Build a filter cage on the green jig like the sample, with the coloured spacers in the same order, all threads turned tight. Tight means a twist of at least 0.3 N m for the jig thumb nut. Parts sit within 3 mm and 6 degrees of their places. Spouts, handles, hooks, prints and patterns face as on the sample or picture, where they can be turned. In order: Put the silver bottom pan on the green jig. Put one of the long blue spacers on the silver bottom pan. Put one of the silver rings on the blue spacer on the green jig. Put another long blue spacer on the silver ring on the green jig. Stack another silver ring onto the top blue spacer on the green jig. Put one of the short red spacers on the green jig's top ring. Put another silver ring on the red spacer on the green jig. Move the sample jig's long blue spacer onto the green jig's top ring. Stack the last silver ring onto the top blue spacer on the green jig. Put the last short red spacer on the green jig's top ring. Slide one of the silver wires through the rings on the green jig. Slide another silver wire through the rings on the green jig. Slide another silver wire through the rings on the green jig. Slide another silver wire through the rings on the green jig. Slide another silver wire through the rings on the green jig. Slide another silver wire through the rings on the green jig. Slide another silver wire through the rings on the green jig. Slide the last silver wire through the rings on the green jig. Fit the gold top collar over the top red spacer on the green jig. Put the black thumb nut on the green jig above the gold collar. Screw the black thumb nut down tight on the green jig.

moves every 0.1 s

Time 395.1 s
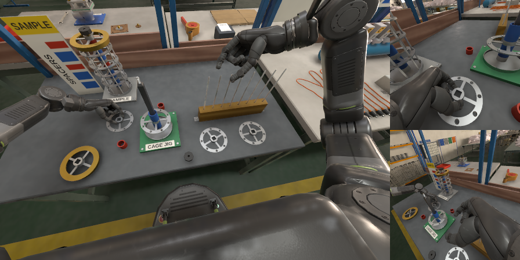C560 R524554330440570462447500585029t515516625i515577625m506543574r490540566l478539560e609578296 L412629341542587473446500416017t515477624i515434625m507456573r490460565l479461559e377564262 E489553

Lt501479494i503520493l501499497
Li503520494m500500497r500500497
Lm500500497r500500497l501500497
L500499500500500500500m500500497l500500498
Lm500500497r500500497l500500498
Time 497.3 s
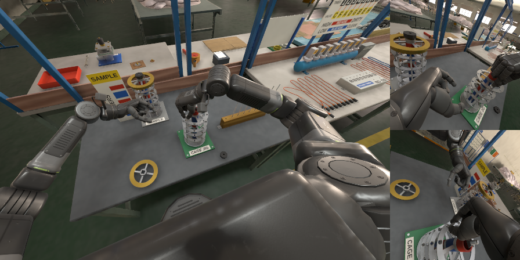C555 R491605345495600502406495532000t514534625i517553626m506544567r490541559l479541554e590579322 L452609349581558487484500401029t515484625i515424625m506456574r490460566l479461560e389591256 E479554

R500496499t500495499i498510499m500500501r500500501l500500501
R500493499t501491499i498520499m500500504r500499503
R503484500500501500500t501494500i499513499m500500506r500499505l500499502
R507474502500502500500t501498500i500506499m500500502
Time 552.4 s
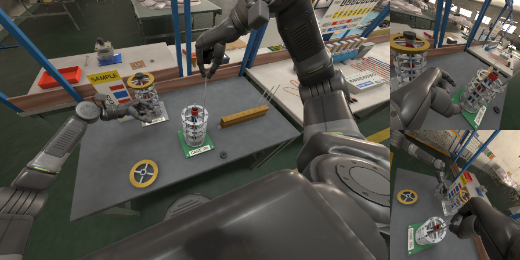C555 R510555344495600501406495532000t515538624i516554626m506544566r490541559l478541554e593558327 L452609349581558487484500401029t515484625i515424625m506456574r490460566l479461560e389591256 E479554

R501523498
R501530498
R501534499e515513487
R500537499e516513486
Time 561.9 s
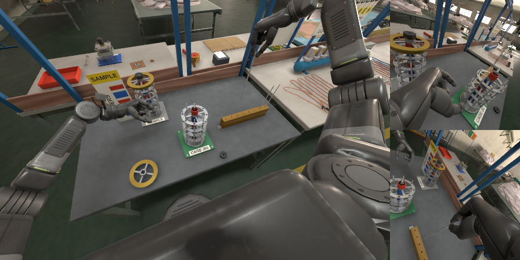C555 R558558386496600503417495555000t515538624i517554626m507544567r490541560l478540554e606556317 L452609349581558487484500401029t515484625i515424625m506456574r490460566l479461560e389591256 E479554

R448474482e482494516
R448475482e479490518
R449476482
R449478482
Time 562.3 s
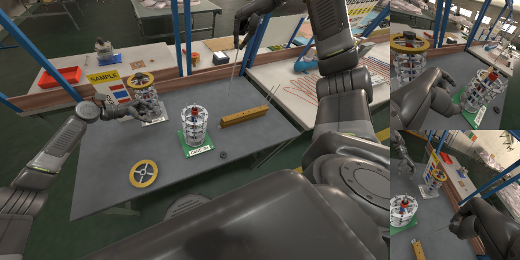C555 R538548379496600503417495555000t515538624i517554626m507544567r490541560l478540554e598553324 L452609349581558487484500401029t515484625i515424625m506456574r490460566l479461560e389591256 E479554

R450481482
R451485484
R453491484
R457496485
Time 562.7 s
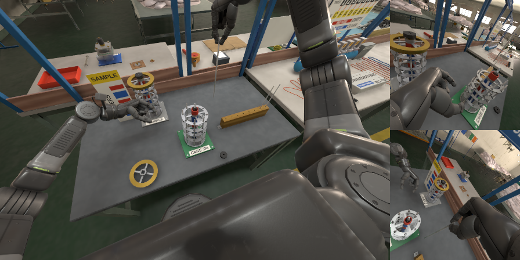C555 R519543373496600503417495555000t515538624i517554626m507544567r490541560l478541554e587550330 L452609349581558487484500401029t515484625i515424625m506456574r490460566l479461560e389591256 E479554

R462501486
R467505488
R473509490
R480512493
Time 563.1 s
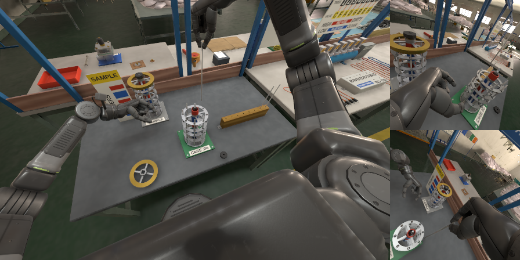C555 R506545369496600503417495555000t515538624i517554626m507544567r490541560l478541554e580551334 L452609349581558487484500401029t515484625i515424625m506456574r490460566l479461560e389591256 E479554

R486512495
R491510496
R494508496
R497506498t502507498r499501499
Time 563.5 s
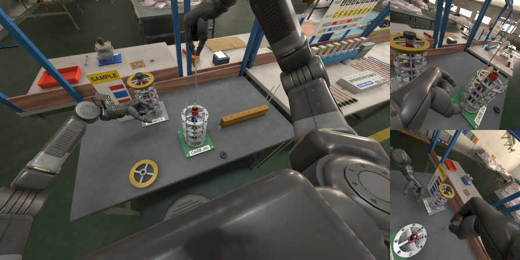C555 R501549368496600503417495555000t515538624i517554626m507544567r490541560l478541554e579553334 L452609349581558487484500401029t515484625i515424625m506456574r490460566l479461560e389591256 E479554

R499504499
hold
hold
hold
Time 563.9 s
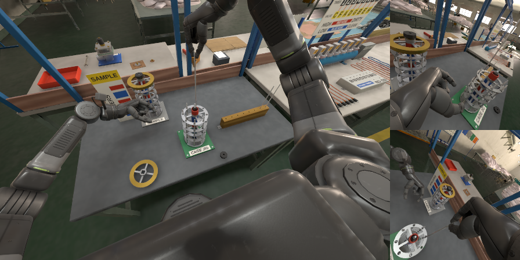C555 R501551368495600503417495555000t516538624i517554626m507544567r490542559l478541554e579554334 L452609349581558487484500401029t515484625i515424625m506456574r490460566l479461560e389591256 E479554

hold
hold
hold
R501500498
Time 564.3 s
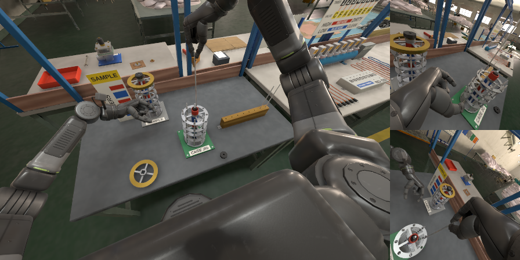C555 R501551368495600503417495555000t516538624i517554626m507544567r490542559l478541554e579554334 L452609349581558487484500401029t515484625i515424625m506456574r490460566l479461560e389591256 E479554

hold
hold
hold
hold
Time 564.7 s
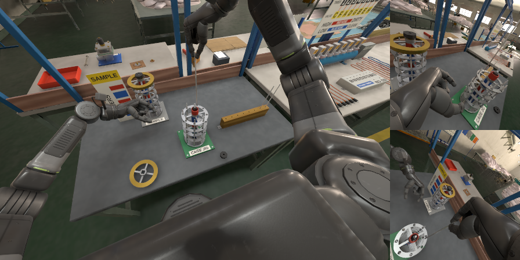C555 R501551368495600503417495555000t516538624i517554626m507544567r490542559l478541554e579554334 L452609349581558487484500401029t515484625i515424625m506456574r490460566l479461560e389591256 E479554

hold
hold
R499499500
R498499501
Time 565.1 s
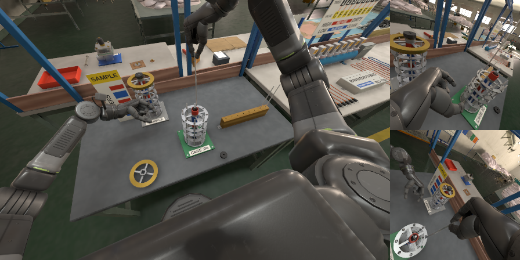C555 R501551368495600503417495555000t516538624i517554626m507544567r490542559l478541554e579554334 L452609349581558487484500401029t515484625i515424625m506456574r490460566l479461560e389591256 E479554

R497499502
R497499502
R497500501
R497500501
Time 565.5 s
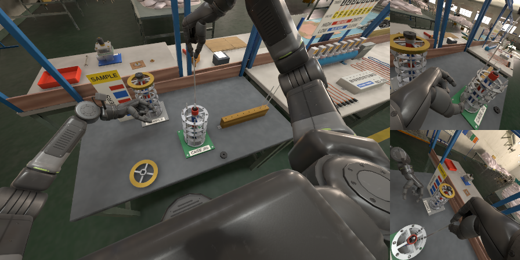C555 R500551369495600503417495555000t516538624i517554626m507544567r490542559l478541554e578554334 L452609349581558487484500401029t515484625i515424625m506456574r490460566l479461560e389591256 E479554

R498502500
R500503500
R500504499
R500503499
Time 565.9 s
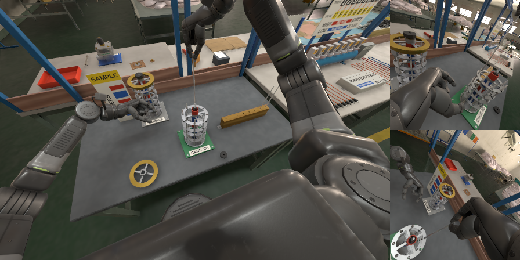C555 R499553369496600503417495555000t516538624i517554626m507544567r490542559l478541554e578555334 L452609349581558487484500401029t515484625i515424625m506456574r490460566l479461560e389591256 E479554

R500502498
hold
hold
R500498499t501506498i501492497
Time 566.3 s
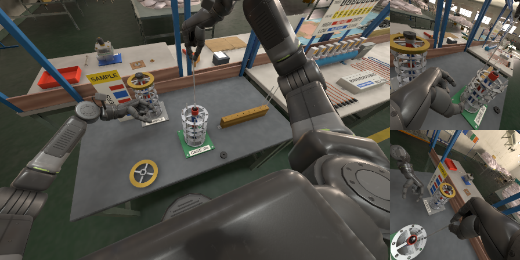C555 R499554369496600503417495555000t516538624i517554626m507544567r490542559l478541554e578555334 L452609349581558487484500401029t515484625i515424625m506456574r490460566l479461560e389591256 E479554

hold
R501500498
R502504497
R503510496
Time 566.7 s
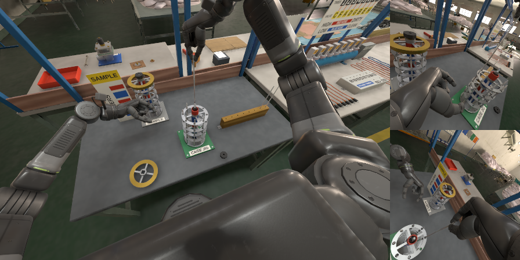C555 R500554369496600503417495555000t516537624i516553626m507544567r490542559l478541554e579556334 L452609349581558487484500401029t515484625i515424625m506456574r490460566l479461560e389591256 E479554

R504517495
R504525496
R503532497
R501537498
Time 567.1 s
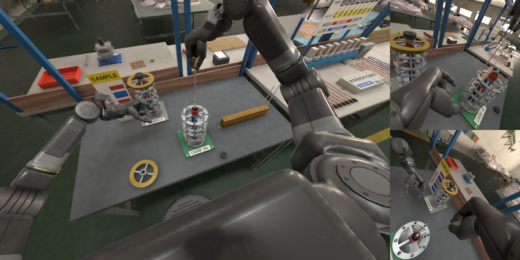C555 R501564368495600503417495555000t516537624i516553626m507544567r490542559l478541554e583561331 L452609349581558487484500401029t515484625i515424625m506456574r490460566l479461560e389591256 E479554

R500538499e513516491
R500539499
R500538499
R500538498
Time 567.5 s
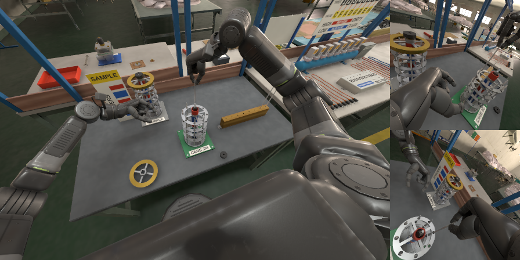C555 R501579368496600503417495555000t516537624i516553626m507544567r490542559l478541554e588568327 L452608349581558487484500401029t515484625i515424625m506456574r490460566l479461560e389591256 E479554

R500538499
R500538499
R500538499
R500535499
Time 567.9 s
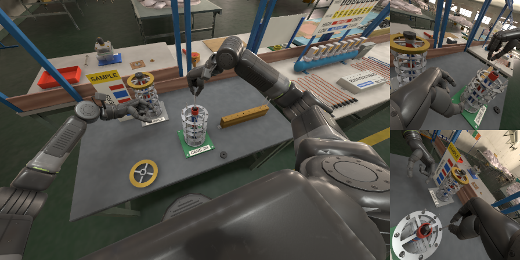C555 R501594368495600503417495555000t516537624i516553626m507544567r490542559l478541554e590574324 L452608349581558487484500401029t515484625i515424625m506456574r490460566l479461560e389591256 E479554

R500530499
R500522499
R500514499
R500506498t500507498
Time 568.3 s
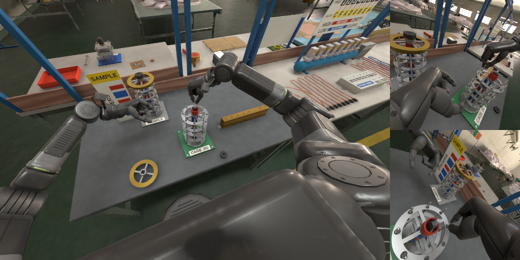C555 R501604368495600503417495555000t516537624i516553626m507544567r490542559l478541554e592578321 L452608349581558487485500401029t515484625i515424625m506456574r490460566l479461560e389591256 E479554

hold
R500499499
hold
hold
Rt500505499i501495499
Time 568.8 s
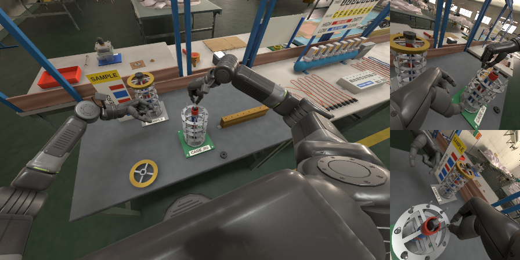C555 R501605368495600503417495555000t515537624i516553626m507544567r490542559l478541554e592578321 L452608349581558487484500401029t515484625i515424625m506456574r490460566l479461560e389591256 E479554

R499498499t500502500i500498500
Rt500499500i500500499
R500498498t500498500i500501500
R500497498t500498499i500502499
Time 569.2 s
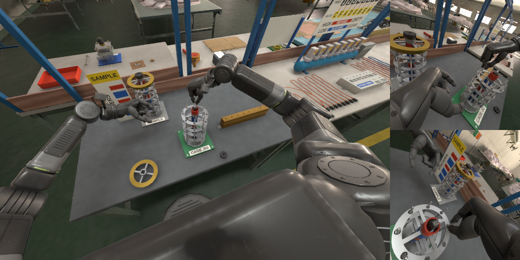C555 R501605368495600503417495555000t515535625i517552626m507544567r490542559l478541554e592578321 L452608349581558487484500401029t515484625i515424625m506456574r490460566l479461560e389591256 E479554

Rt500499499i499505500
R500495499t500496499i498513500m500500501r500500501l500500501
R501493500t501491500i498520499m500500504r500500502l500500502
R504487502t500493500i498514498m500500506r500501503
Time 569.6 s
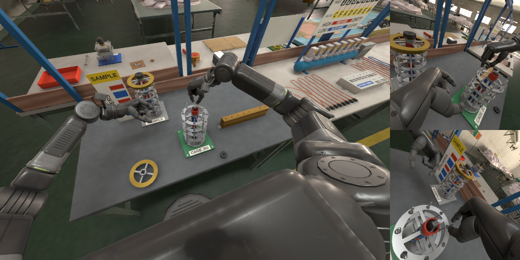C555 R501603368495600503417495555007t515530624i515561626m507544568r490542560l478541555e592578322 L452608349581558487484500401029t515484625i515424625m506456574r490460566l479461560e389591256 E479554

R509483506500501500500t500497500i500505499r500501503
R519483514500502500500t500501500i500498500m500500503r500500502l500500502
R529486523500503500500m500500502r500500502
R539492530500503500500
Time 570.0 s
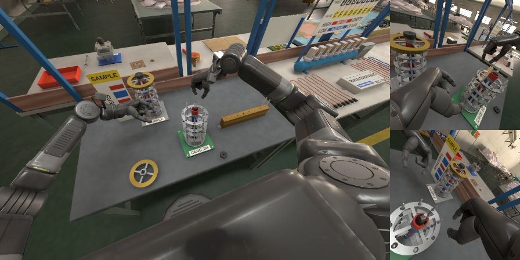C555 R508598374496600503418495557012t515528624i515566625m507543573r490542563l478540557e594575321 L452608349581558487484500401029t515484625i515424625m506456574r490460566l479461560e389591256 E479554

R545496535500503500500r500500502l501500501
R548499537500504500500r500499501
R548499537501504500500r500499501l501500501
R548499537501504499500l500499501
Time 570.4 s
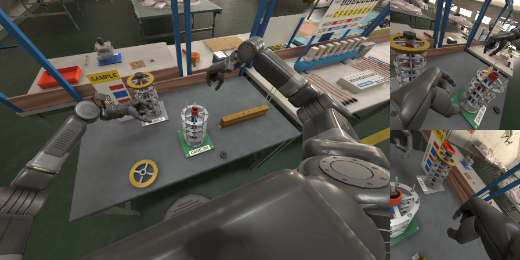C555 R526597388495600503421495561012t515528624i515566625m507543574r490542565l478540558e599572319 L452608349581558487485500401029t515484625i515424625m506456574r490460566l479461560e389591256 E479554

R548498537501504499500r500499501
R548498533500504500500e502491501
R550499528500504500500l501500501
R553499519501504500500r500499501l501500501
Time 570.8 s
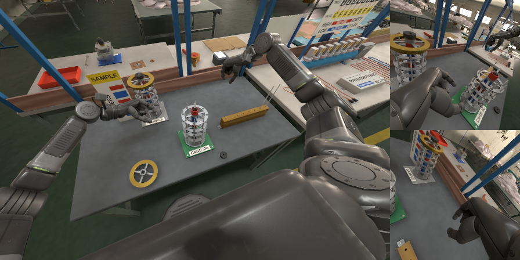C555 R545597402496600503424495565012t515528624i515566625m507543574r490541565l478539559e600569319 L452609349581558487485500401029t515484625i515424625m506456574r490460566l479461560e389591256 E479554

R556501509501504499500
R559501500500504499500
R560501495500504500500
R560501493500504500500
